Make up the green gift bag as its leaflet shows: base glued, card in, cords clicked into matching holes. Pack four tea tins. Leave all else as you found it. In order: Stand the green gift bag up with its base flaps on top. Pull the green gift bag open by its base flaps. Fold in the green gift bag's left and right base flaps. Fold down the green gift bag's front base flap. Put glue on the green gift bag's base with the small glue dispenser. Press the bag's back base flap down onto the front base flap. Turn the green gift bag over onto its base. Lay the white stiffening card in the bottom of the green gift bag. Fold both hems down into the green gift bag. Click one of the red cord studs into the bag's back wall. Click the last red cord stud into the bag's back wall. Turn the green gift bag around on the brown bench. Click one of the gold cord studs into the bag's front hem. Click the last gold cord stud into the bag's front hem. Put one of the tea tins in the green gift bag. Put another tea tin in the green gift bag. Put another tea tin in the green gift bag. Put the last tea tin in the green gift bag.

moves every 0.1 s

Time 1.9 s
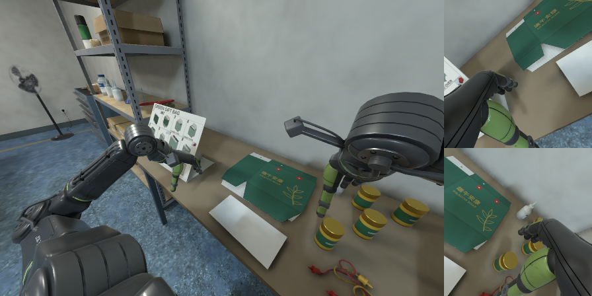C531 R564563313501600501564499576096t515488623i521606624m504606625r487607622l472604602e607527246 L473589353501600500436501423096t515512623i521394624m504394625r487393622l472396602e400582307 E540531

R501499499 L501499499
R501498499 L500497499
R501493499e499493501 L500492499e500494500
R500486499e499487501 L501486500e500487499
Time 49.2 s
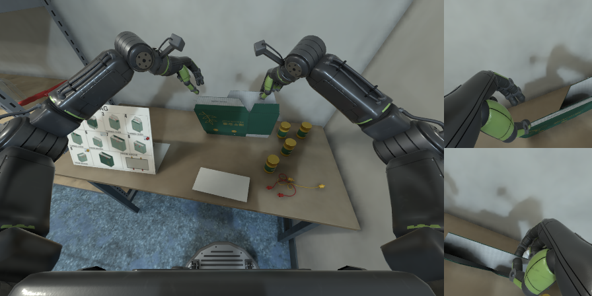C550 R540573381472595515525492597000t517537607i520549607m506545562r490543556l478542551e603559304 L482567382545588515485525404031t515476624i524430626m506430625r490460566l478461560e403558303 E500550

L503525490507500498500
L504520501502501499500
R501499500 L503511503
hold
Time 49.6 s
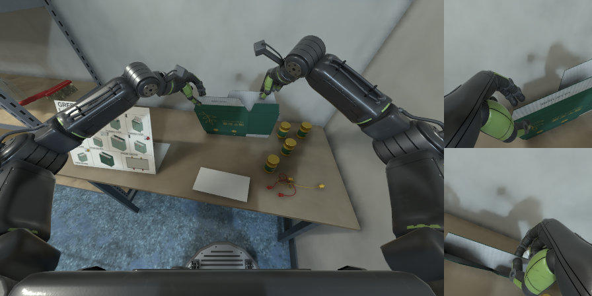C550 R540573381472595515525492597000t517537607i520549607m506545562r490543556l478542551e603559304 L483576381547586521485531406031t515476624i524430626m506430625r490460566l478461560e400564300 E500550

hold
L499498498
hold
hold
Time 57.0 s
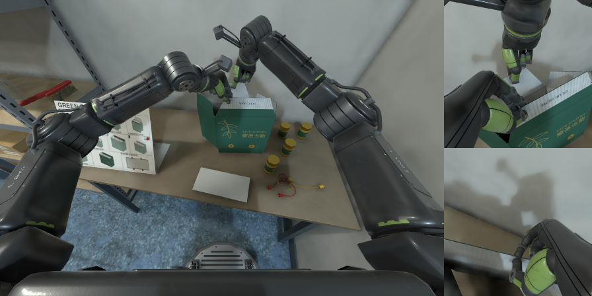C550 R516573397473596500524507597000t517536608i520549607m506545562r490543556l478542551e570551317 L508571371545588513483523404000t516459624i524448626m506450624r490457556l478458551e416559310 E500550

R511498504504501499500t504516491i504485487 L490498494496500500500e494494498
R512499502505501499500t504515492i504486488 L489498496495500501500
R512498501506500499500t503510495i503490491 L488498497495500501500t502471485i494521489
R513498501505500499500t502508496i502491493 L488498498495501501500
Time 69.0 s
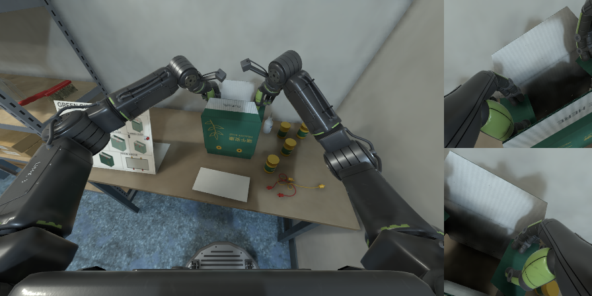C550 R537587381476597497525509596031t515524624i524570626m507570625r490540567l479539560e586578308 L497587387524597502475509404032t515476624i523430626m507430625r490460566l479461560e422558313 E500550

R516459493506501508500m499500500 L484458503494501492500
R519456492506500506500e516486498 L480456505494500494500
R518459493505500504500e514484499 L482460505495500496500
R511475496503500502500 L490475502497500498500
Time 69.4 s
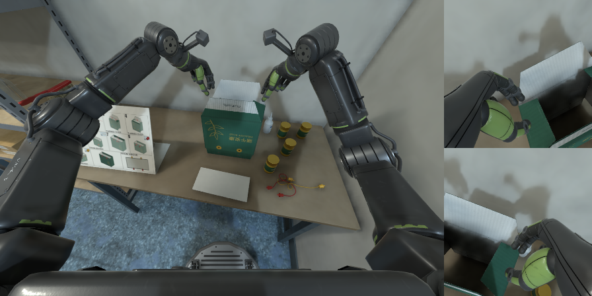C550 R544569379467594506525503597031t515524624i524570626m506570625r490540567l479539560e593572307 L490569389533594494475503403032t515476625i523430626m507430625r490460566l479461560e421550313 E500550

hold
hold
R499499499 L499499499500500500500
hold
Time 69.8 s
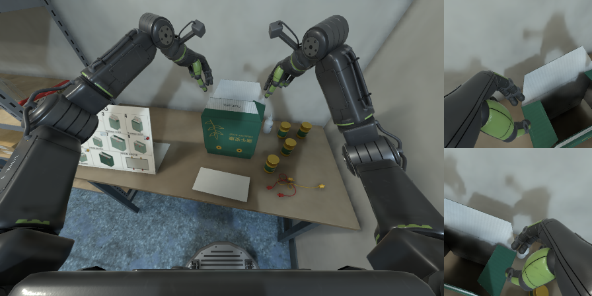C550 R545567379467594507525502597031t515524624i524570626m506570625r490540567l479539560e593572307 L489567389533594493475502403032t515476625i523430626m507430625r490460566l479461560e421549313 E500550

hold
hold
R499498498 L499498499
hold
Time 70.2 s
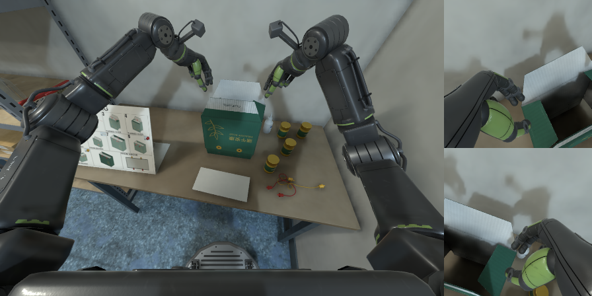C550 R545567379467594507525502597031t515524624i524570626m506570625r490540567l479539560e593571307 L489567389533594493475502403032t515476625i523430626m507430625r490460566l479461560e421549313 E500550

hold
R500499499 L500499498
hold
R503501502500500503500 L502491495499500501500t500494500i500507500m500505500
R507506507499499509500 L508477488496500503500
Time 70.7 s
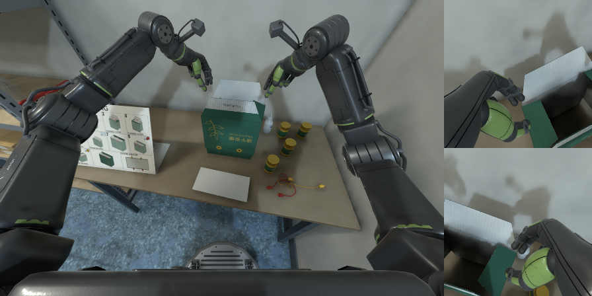C550 R546567379465593507525502597031t515524624i524570626m506570625r490540567l479539560e593572307 L489565388533594493475501403030t515475625i523431626m507431626r490460566l479461560e422548313 E500550

R510509511499499512500 L517474478493499506500t500494500i500507500m500506500
R511510512499499513500 L526485467489499509500t500495500i500507500m500506500
R511510512499499513500 L531495461486499511500t500495500i500507500m500506500e527479504
R511510512499499513500 L532497459486499512500t500495500i500507500m500506500
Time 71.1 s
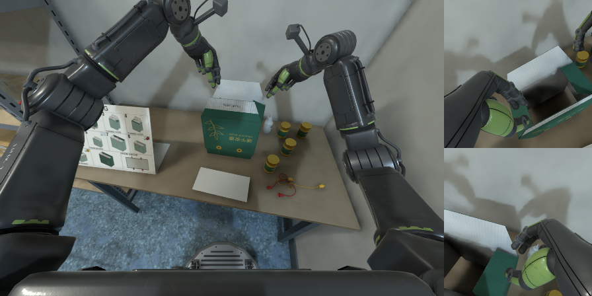C550 R549571385448585504522509597031t515524624i524570626m506570625r490540567l479539560e595577304 L499559375521595478477483404014t515468625i524440626m507439626r490460566l479461560e430539315 E500550

R510510512500499513500 L529500461487499512500t500495499i500508499m500506499
R509509512500499514500 L526505464487499511500t500494499i500507499m500506499
R506507509500499510500 L518506474491499507500m500506500
R502503504500500505500 L508502487496500503500
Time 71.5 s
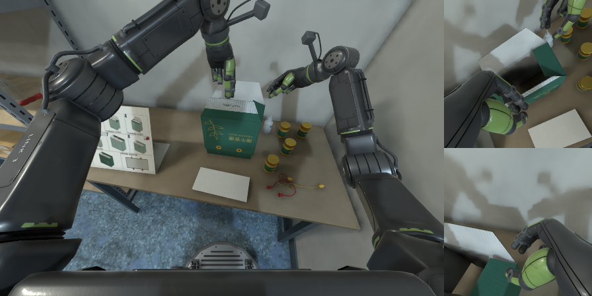C550 R553575390433574502518514597031t515524624i524570626m506570625r490540567l479539560e594580303 L510560360507592462483464409000t516462624i524449625m507446625r490460566l479461560e442534316 E500550

Lt499497500m499504500
L497499499
Lt500497500m500501500
L500499499500500500500t500499500i500501500m500501500
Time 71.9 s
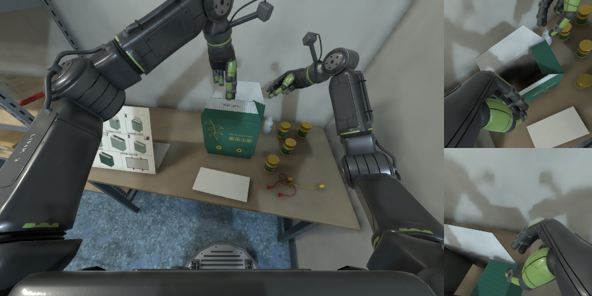C550 R553576390432573502518514597031t515524624i524570626m506570625r490540567l479539560e595581303 L510561360507592461483463409000t515460624i524449625m506449625r490460566l479461560e443534316 E500550

L500499499t501495498i499504499m500503498r500499498l500499498
Lt501493498m500504498r500500497l500500497
Ll501500497
L498500499t500497499i500502499m500502499r500500497l500500497
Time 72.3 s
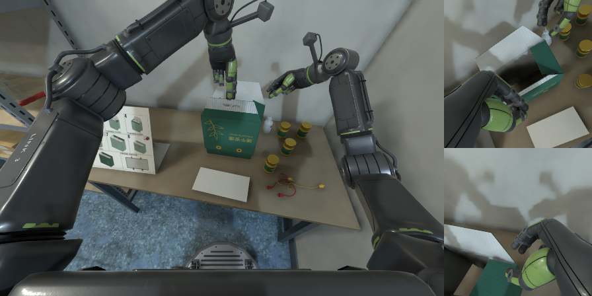C550 R553576390432573502518514597031t515524624i524570626m506570625r490540567l479539560e594581303 L510561360507592461483462409000t515459624i524450625m507450625r490460564l479461557e443534316 E500550

Lr500500497
Lt500497499r500499498
Ll500499499
Lr499499499
R498500499
R492506499500500499500 L499502500
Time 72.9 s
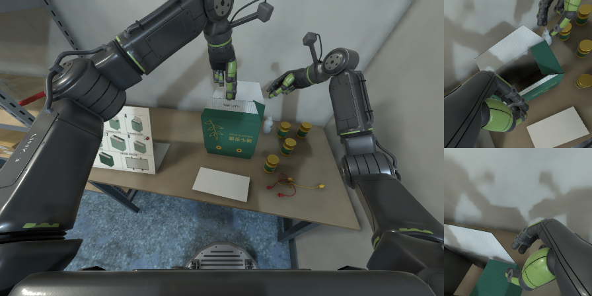C550 R553576390432573502518514597031t515524624i524570626m506570625r490540567l479539560e594581303 L510561360507592461483462409000t515459624i524450625m507450625r490459560l478460555e443535316 E500550

R486513500 L499506501
R484515500 L499508501500499500500
R485514499 L499507501
R487511497 L500507501
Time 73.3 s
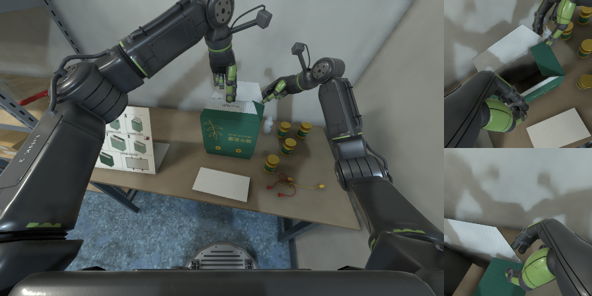C550 R547582391432574502518514597031t515524624i524570626m506570625r490540567l479539560e592584302 L510564361507592461484462409000t515459624i524450625m507450625r490459560l478460555e443536316 E500550

R490508496500499500500 L500507501
R494504497 L501506506
L502505511
L503508516
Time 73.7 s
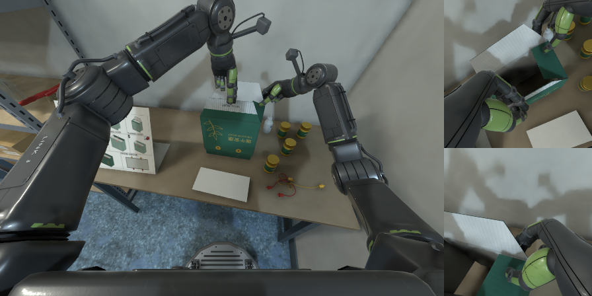C550 R545585390432574501517514597031t515524624i524570626m506570625r490540567l479539560e591586302 L511567364507592461483462409000t515459624i524450625m506451624r490459560l478460555e445538317 E500550

L504512519
L504518519m500499501
L504523519
L502524518504500499500
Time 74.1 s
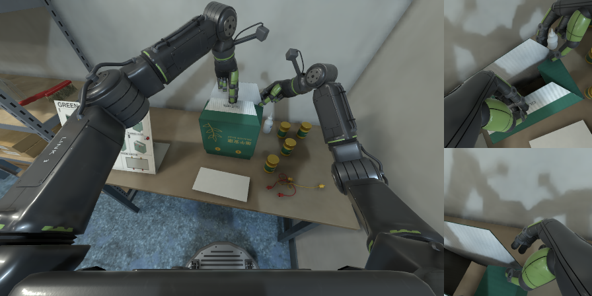C550 R545585390432574501517514597031t515524624i524570626m506570625r490540567l479539560e591586302 L513574373507592461484462409000t515460624i524450625m506451625r490459560l478460555e454540317 E500550

L500524516508500498500
L498527511511500498500e485516502
L498528505513500497500
L498525503514500497500
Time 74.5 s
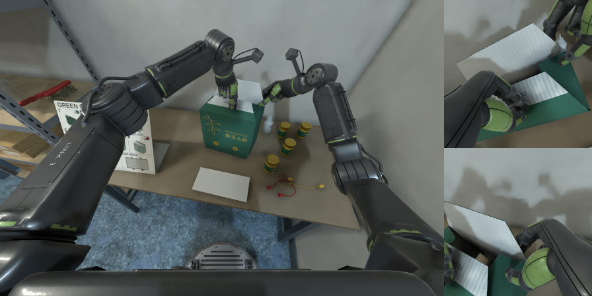C550 R544585390432574501517514597032t515524624i524570626m506570625r490540567l479539560e591586302 L514586379510596475483477404000t515460624i524451625m506451625r490459560l478460555e447547318 E500550

L499521503514500497500i499501500
L500519502513500498500
L500520501512500498500t500492497i499503499m500501499
L499513500508500498500t500494498r500499498l500500499
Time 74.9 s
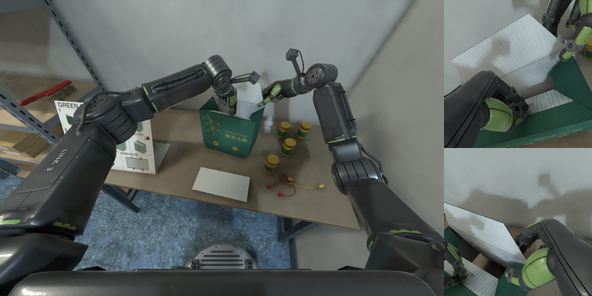C550 R545585390432574501517514597032t515524624i524570626m506570625r490540567l479539560e591586302 L514594382513599495482497402000t516458624i524450626m506451625r490459560l478460555e439553318 E500550

L499503500l500499498
L500489501r500499498
L500477502r500499498
L499470498503500499500
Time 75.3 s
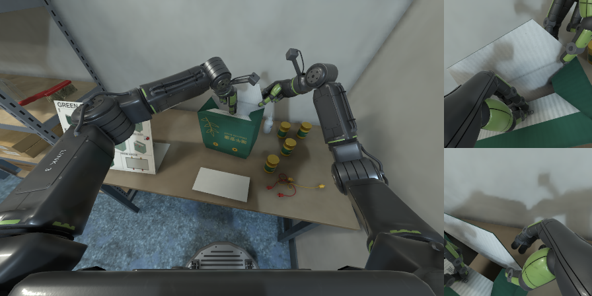C550 R545585390432574501517514597032t515524624i524570626m506570625r490540567l479539560e591586301 L514590383514599498482500402000t516458624i524450625m506451624r490458558l478459553e439552317 E500550

L498466493506500499500t500497499i499502499m500501500e493485499
L496465488506499499500r500500501e490481498
L496466486506500499500t500497499r500501502l501501501
L497478490504500499500l501501502
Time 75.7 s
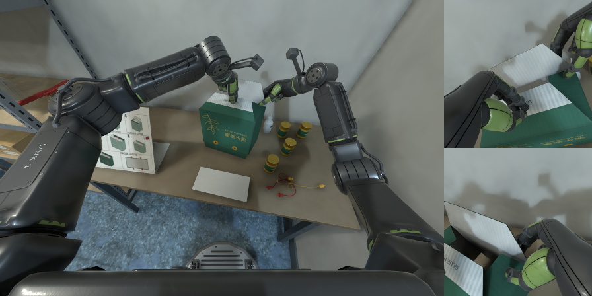C550 R545584390432574501517514597032t515524624i524570626m506570625r490540567l479539560e591586302 L514575379515599507482509402000t515459624i524450625m507451625r490458558l478459553e434544316 E500550

L498492496r500501502
Lr500500501
L500499500
hold
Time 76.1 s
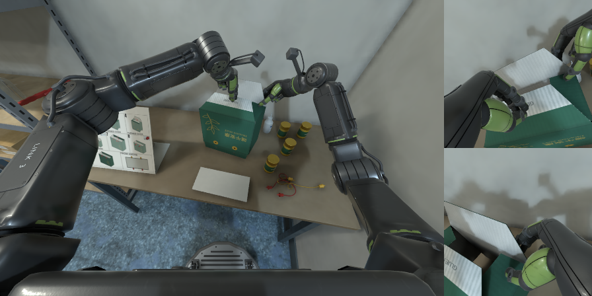C550 R545585390432574501517514597032t515524624i524570626m506570625r490540567l479539560e591586302 L514574378515599508483510402000t515459624i524450625m507451625r490459560l479460555e434544316 E500550

hold
R512482497 L494480497
R524465497 L488465495501500500500
R528458496 L477471491507500499500
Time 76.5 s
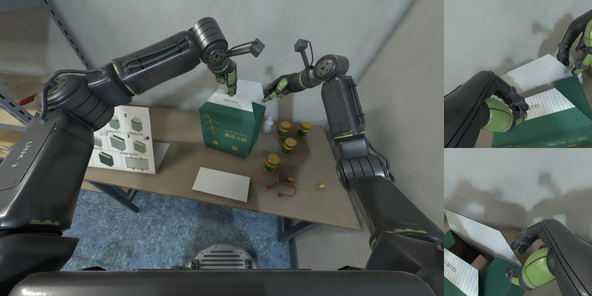C550 R550577390432574502518514597031t515524624i524570626m506570625r490540567l479539560e593582302 L511566378516598508483511402000t515459624i524450625m507451625r490459560l479460555e433540315 E500550

R526462496 L466486486512500497500
R515476498 L457496484514500497500
R503491499 L454500483514500497500e447513478
L454502483514500497500e450514474
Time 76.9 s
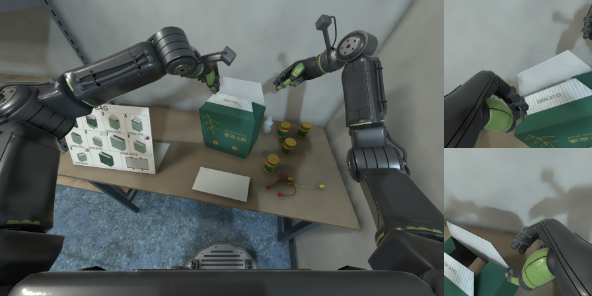C550 R557567389432574501517514597031t515524624i524570626m506570625r490540567l479539560e596575304 L495563372519594528484531406000t515459624i524450625m507451625r490459560l479460555e411544308 E500550

L455502483514500497500e451515469
L456502483513500497500e454516465
L455502483513500497500e456515461
L455502483514500497500
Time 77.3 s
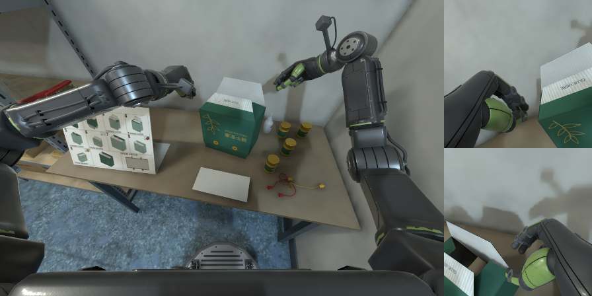C550 R558567389432574501517514597031t515524624i524570626m506570625r490540567l479539560e596575304 L475564366523585548486551415000t515459624i524450625m507451625r490459560l479460555e390550292 E500550

L454502484514500497500
L454501484514500497500
L458502485513499497500
L475501490508500498500
